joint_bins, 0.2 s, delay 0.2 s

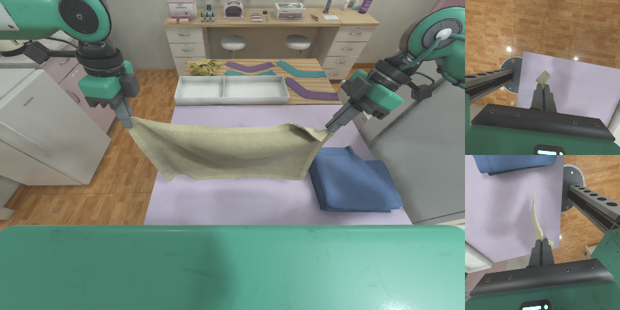R joints 105 71 -90 124 -58 84 -38, 421 -258 1179, -13 39 -91, -99 -6 12, 3. L joints 137 50 -122 125 120 -90 -25, 415 253 1202, -12 14 -98, 99 2 -12, 3. Torso joints 711. Base. Head 0 56. Camera 125 0 1489, 55 0 -83, 0 -100 0

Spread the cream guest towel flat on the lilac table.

127 132 128 137 131 130 131 0 129 131 127 136 134 127 133 0 128 128 128 128 128 128
